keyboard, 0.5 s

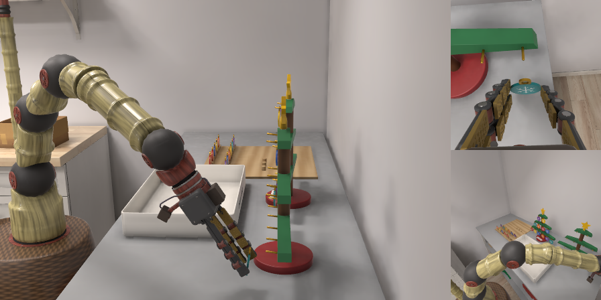R 20 491 949, 54 84 -7, -13 0 -99, 47. Base. Camera 1410, -1 26 97, 100 3 0

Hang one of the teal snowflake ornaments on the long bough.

> d19 r1 s2 e1 l1 x4
